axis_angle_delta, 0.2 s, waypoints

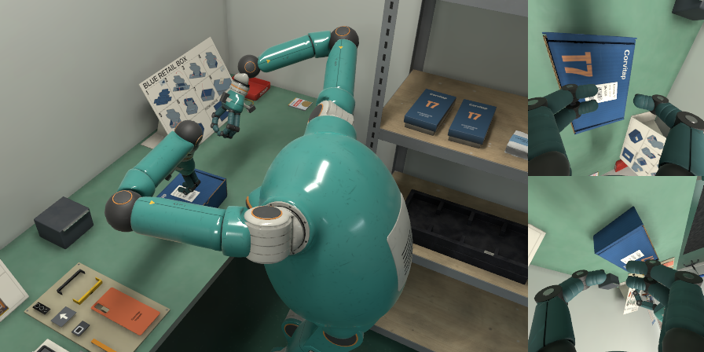R 418 -279 190, 25 55 -80, -79 59 15, 25, tips 0 -21 129, 12 20 131, -12 20 131. L 462 -54 155, 37 -13 -92, 92 -8 38, 44, tips 0 31 129, 12 -30 131, -12 -31 131. Base. Camera -243 1019 1201, 28 -72 -63, -93 -36 -1

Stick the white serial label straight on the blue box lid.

right position: 0.0 0.0 0.0; rotation: -0.89 0.45 -0.10 0.1; gripper: 2.4; thumb: 0.0 0.0 0.0; index: 0.0 0.0 0.0; middle: 0.0 0.0 0.0
left position: 0.2 4.7 0.3; rotation: -0.53 0.83 -0.19 7.8; gripper: 4.4; thumb: 0.0 0.0 0.1; index: 0.0 0.0 0.0; middle: 0.0 0.0 0.0
base: 0.0 0.0 0.0
